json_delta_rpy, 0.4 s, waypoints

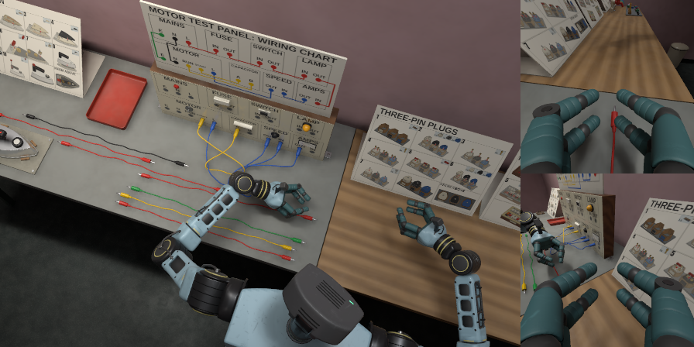R 501 -208 209, 55 78 -30, 82 -57 0, 22, tips 18 -19 131, 19 19 131, -19 19 131, -19 -20 131. L 469 86 79, 12 -90 -42, -99 -14 2, 19, tips 19 18 130, 19 -17 130, -19 -17 130, -19 17 130. Base. Camera -126 70 1682, 38 10 -92, 32 -95 2

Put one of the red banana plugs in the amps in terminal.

{"right": {"position": {"x": -0.7, "y": 0.6, "z": 0.2}, "rotation": {"roll": 0.6, "pitch": -0.2, "yaw": 0.0}, "thumb": {"thumb_x": 0.0, "thumb_y": 0.1, "thumb_z": 0.1}, "index": {"index_x": 0.0, "index_y": -0.3, "index_z": 0.3}, "middle": {"middle_x": 0.0, "middle_y": 0.3, "middle_z": 0.1}, "ring": {"ring_x": 0.0, "ring_y": -0.3, "ring_z": 0.1}}, "left": {"position": {"x": -10.1, "y": -20.3, "z": -24.0}, "rotation": {"roll": 0.7, "pitch": -1.1, "yaw": -4.5}, "grip": 0.20, "thumb": {"thumb_x": 0.0, "thumb_y": 1.3, "thumb_z": 0.8}, "index": {"index_x": 0.0, "index_y": -2.5, "index_z": 0.8}, "middle": {"middle_x": 0.0, "middle_y": -3.3, "middle_z": 0.8}, "ring": {"ring_x": 0.0, "ring_y": 2.3, "ring_z": 0.8}}, "base": {"forward": 0.0, "left": 0.2, "turn_left": 0.0}}
